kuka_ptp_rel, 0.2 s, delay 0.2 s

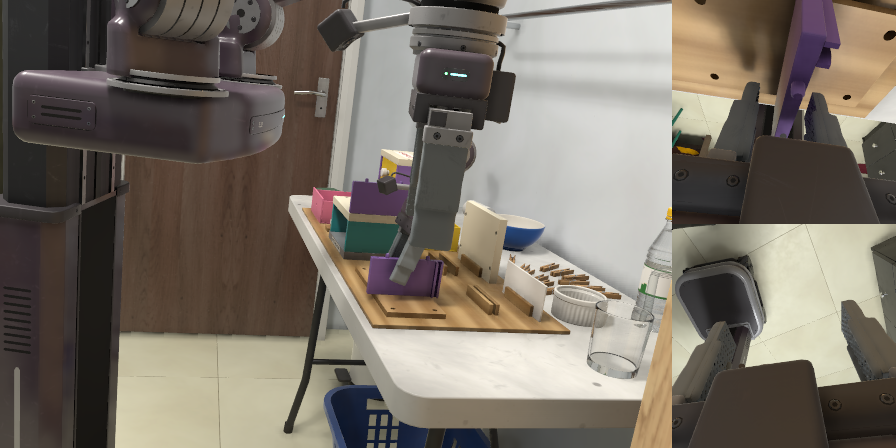R joints 38 15 25 104 0 36 -38, 344 -408 1021, 0 0 -100, 0 -100 0, 94. L joints 0 52 31 89 11 26 4, 355 168 798, -30 -9 -95, 25 -97 1, 42. Torso joints 766. Base. Camera 299 -908 1124, -5 97 -23, 99 8 11

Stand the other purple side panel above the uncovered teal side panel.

L: PTP_REL {A1 -0.09, A2 0.04, A3 -0.16, A4 -0.12, A5 -0.13, A6 0.31, A7 0.25}
L: GRIP(0.0)
